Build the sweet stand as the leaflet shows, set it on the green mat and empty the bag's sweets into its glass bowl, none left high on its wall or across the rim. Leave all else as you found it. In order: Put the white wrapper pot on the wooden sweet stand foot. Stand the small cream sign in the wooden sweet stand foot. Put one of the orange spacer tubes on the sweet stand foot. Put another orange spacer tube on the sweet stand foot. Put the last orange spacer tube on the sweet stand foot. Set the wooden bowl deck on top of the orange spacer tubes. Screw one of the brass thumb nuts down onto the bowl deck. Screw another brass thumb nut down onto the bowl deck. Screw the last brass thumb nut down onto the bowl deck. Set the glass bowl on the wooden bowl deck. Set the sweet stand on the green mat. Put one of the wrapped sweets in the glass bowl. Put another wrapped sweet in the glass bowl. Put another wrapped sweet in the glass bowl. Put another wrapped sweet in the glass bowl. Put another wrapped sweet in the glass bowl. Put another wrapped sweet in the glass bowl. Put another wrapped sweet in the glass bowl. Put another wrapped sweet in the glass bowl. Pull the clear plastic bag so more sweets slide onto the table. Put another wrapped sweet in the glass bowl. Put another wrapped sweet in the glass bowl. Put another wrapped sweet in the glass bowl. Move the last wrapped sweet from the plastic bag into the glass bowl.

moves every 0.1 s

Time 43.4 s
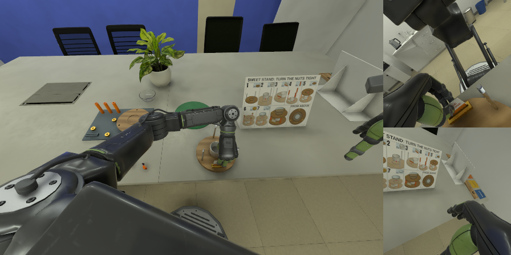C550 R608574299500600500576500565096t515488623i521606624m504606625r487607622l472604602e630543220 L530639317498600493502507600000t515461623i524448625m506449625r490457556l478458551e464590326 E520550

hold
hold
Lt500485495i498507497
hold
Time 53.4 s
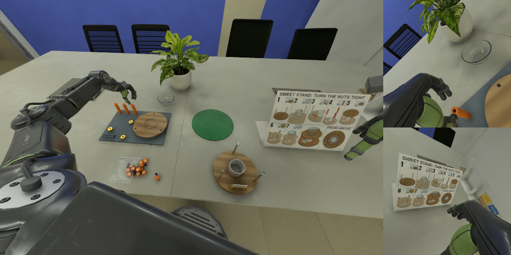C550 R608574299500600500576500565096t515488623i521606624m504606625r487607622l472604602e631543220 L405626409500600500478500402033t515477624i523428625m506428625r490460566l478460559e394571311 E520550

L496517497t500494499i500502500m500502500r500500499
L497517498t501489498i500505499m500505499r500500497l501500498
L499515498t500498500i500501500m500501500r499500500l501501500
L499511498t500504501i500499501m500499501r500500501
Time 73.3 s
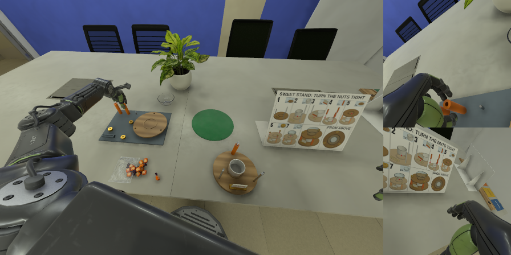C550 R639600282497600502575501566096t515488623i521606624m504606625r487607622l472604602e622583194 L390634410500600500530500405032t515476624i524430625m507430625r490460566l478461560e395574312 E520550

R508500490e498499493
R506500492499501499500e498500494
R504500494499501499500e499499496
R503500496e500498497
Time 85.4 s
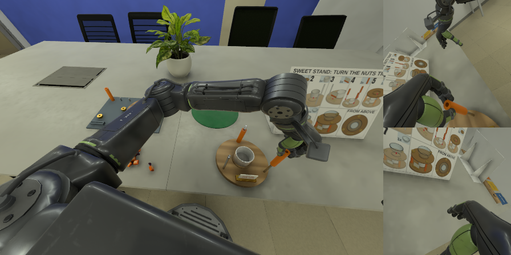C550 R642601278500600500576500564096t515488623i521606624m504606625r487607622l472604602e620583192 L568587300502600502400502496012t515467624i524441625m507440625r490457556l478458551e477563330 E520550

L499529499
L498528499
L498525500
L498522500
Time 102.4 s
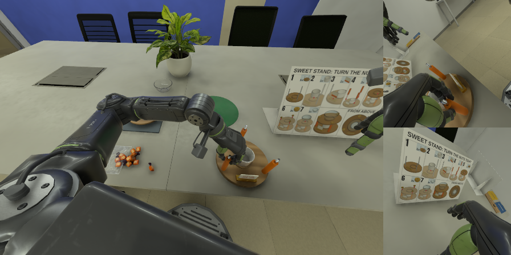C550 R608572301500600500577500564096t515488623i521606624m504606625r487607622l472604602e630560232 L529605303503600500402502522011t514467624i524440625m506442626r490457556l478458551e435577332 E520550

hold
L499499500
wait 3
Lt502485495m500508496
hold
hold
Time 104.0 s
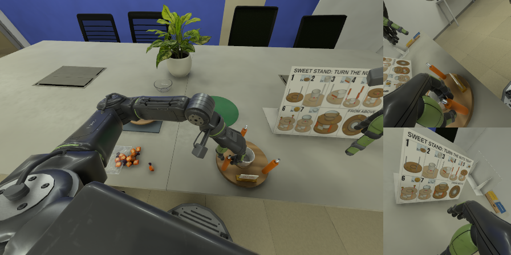C550 R608572301500600500577500564096t515488623i521606624m504606625r487607622l472604602e630560231 L529605304502600500402502522022t515473624i524435625m507436626r490457556l478458551e435576332 E520550

Lt500506500i499493500m500490500r500502507l501502506
Lm500498500l501501503
Lr500500504
Lr500500502l500500502
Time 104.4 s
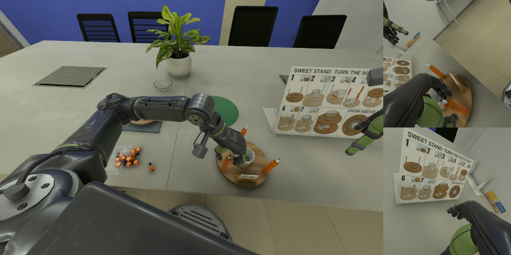C550 R608572301500600500577500564096t515488623i521606624m504606625r487607622l472604602e630560231 L529605303502600500402502522037t515479624i523427625m507427625r490459563l478460556e435576332 E520550

L499493499r500500502
L498484500r500500502
L498474500l500500502
L499468500
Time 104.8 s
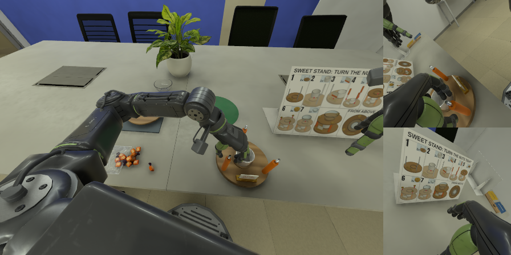C550 R608572301500600500577500564096t515488623i521606624m504606625r487607622l472604602e630560231 L529599303503600500402502522036t515479624i523427625m507427625r490459565l478460558e436573333 E520550

L499467499
L499469499l501501501
L499478500
L499490500
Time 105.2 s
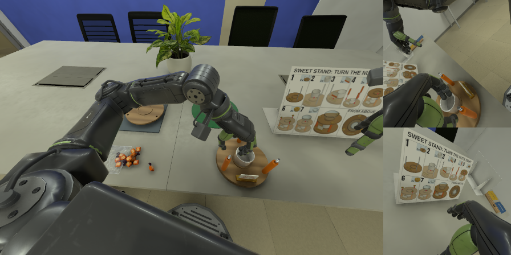C550 R608572301500600500577500564096t515488623i521606624m504606625r487607622l472604602e630560231 L529587303503600500402503522036t515479624i523427625m507427625r490459566l479461560e439566334 E520550

hold
hold
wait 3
L499500499
hold
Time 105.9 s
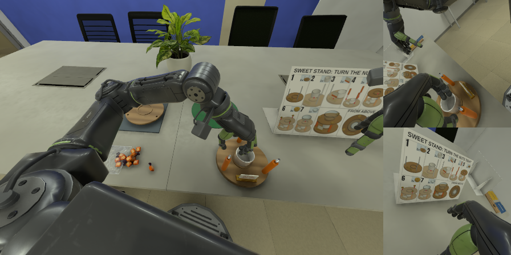C550 R608572301500600500577500564096t515488623i521606624m504606625r487607622l472604602e630560231 L529587303503600500402502522036t515479624i523427625m507427625r490460566l479461560e439566334 E520550

L499499499
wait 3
Ri501500500r500489501l500498501
Ri502500500m501500500r500458494l502476507
Rm502500500r502436467l506446496
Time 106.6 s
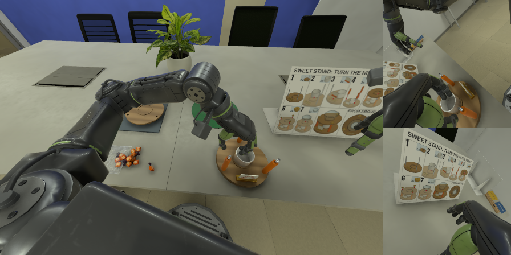C550 R608572301500600500577500564096t515488623i522605624m504606625r487579621l473591608e630560231 L529587303503600500402502522036t515479624i523427625m507427625r490460566l479461560e439566335 E520550

Ri502500500m502500500r503448447l507438468
Rr502475453l504461454
Rl501488464
Rr500500493l500500483
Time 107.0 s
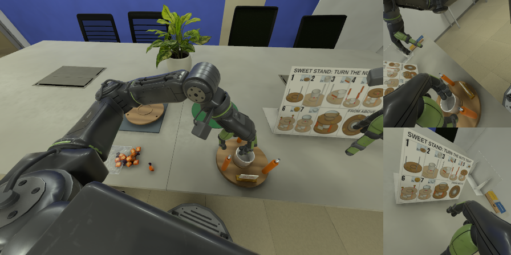C550 R608572301500600500577500564096t515488623i524605624m506606625r490539568l478539564e630560231 L529587303503600500402502522036t515479624i523427625m507427625r490460566l479461560e439566335 E520550

Rt500501500i500499500m500499500r500501497l501500495 Li500501500m500501500
R499491500499503501500t500512501i500485501m500488500l501500497e500487503 L496500505500496501500t500497500i500502500
R499478501498507502500 L491502514500491503500t500492499i500504499m499504499r500500498l500500498
R491476503498511502500t500514501i500487500m500488500e498456507 L487503521500487504500t500497500i500502500m500502500r500501500l500500499
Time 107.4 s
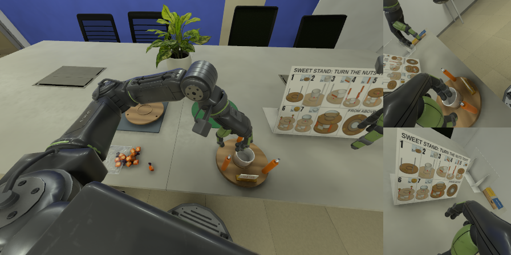C550 R608566301498600498581503559080t515499624i524591625m506596625r490540566l479539560e630555233 L527588307500600500401500513029t515474624i523430625m506429625r490460565l479461559e437565334 E520550

R476489508498515504500t500512500i500489500m500488500e494452514 L485503525501483505500t500502500i500499500m500500501r500500501l500500501
R466500511498519505500t500513500i500488500m500488500e489456523 L483503527501480507500t500504501m500499501l500500501
R457507515497523506500t500513500i500488500m500488500e482461537 L482504531499477508500m500499500
R447511519497528507500t500512500i500488500m500488500e474463548 L481505535498473509500
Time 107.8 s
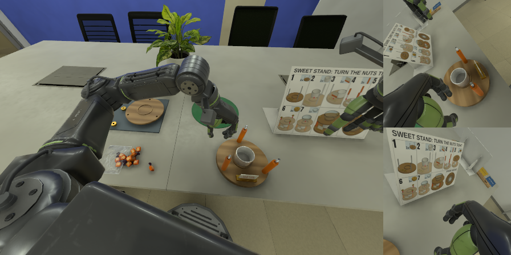C550 R592568307489599497594512532051t515513624i524578625m506582625r490540566l479539560e625536243 L520589320490599498402489481034t515478624i523429625m506429625r490460566l478461560e431563334 E520550

R440514521498532509500t500510500i500495500m500488500e466464551 L480506537498471510500
R438515521499535510500t500503500i500495500m500495500e460465547 L480505536497470510500
R439514520500536511500t500502500m500496500e460478544 L480504535496469510500
R439514519502537511500t500499500i500499500m500499500e463494543 L481505535495469509500
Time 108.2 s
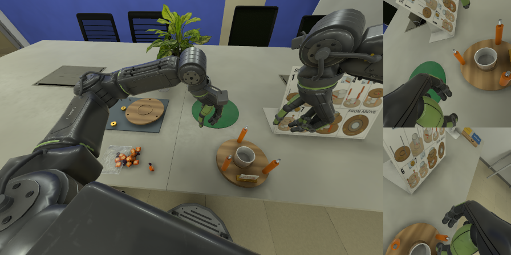C550 R566574316475597505595526481038t515520624i524572625m506573625r490540566l479539560e609522264 L511592335480597484423474442034t515478625i523428625m506429625r490460566l478461560e429560333 E520550

R439516519504537511500t500505499i500497499m500496499r500500499l500500499e466503539 L482505535494470508500
R438517519505537511500t500501500i500499500m500499500r500499500e466506535 L481505535493470508500
R437518518506536510500t500506499i500497499m500497499r500500499 L480505535492470507500
R438518518508535509500t500499500i500501500m501500500r500500501 L479505535492470505500
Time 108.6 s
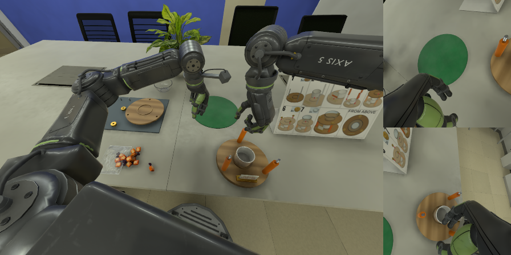C550 R539582325470591528568541439032t515523624i524569625m506570625r490540565l478539559e594524279 L502594350482591464459459418034t515478625i523428625m506429625r490460566l478461560e428558333 E520550

R437519518509534508500t500500501m500501500 L478506537491469504500
R438519518509533507500t500499501i500502501 L478506538491470503500
R441521517508529506500 L478506537491472502500
R448521516508525505500e460516519 L478506535492474502500
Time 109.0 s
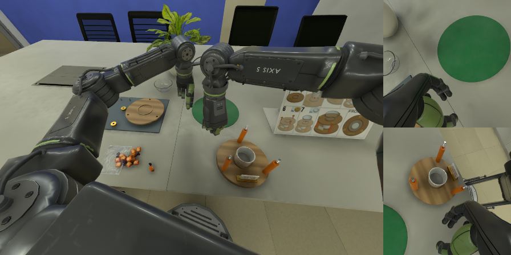C550 R513591334482585550531553421034t515522625i524571626m506572625r490540566l478539559e576528290 L493597366499584446498446416034t515478625i523428625m506429625r490460566l478461560e429559333 E520550

R459521512507520503500e469524516 L482505530494479501500
R472520507505514502500e481528512 L486503523496485500500
R485514504504508502500e491521507 L492500514498491500500
R495505501 L497499505
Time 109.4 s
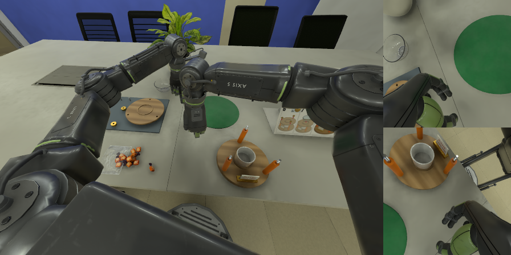C550 R503598337490581558515558420034t515522625i524571626m506572625r490540566l478539559e566537295 L488598374511581442515441421034t515478625i523428625m506429625r490460566l478461560e430559333 E520550

hold
hold
L500499499500500500500
hold
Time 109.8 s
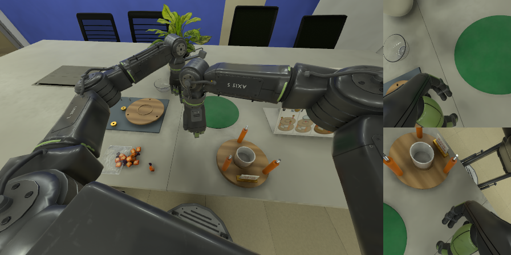C550 R503598337490581558515559421034t515522625i524571626m506572625r490540566l478539559e566537295 L488598375511581442515441420034t515478625i523428625m506429625r490460566l478461560e430559333 E520550

B501501501
B504508509
B510521522
B516535536
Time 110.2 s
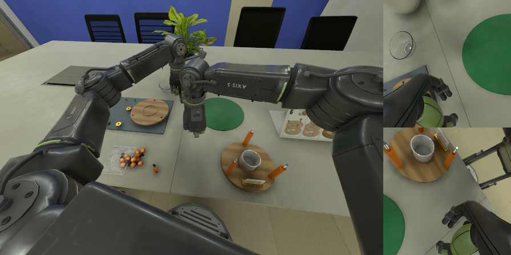C550 R502598338489580558514559421034t515523625i524571626m506572625r490540566l478539559e566537294 L487598375510581443515442420034t515478625i523428625m506429625r490460566l478461560e431559334 E520550

R495501503 B521545547
B523551553
B523552554
B521548550
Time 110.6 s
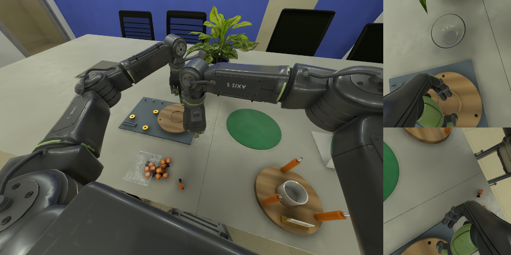C551 R503598337490581558515559420034t515523625i524571626m506572625r490540566l478539559e569537291 L488599374511581442515441421034t515478625i523428625m506429625r490460566l478461560e435559331 E520550

B517538541
B512526529
B506513514
hold
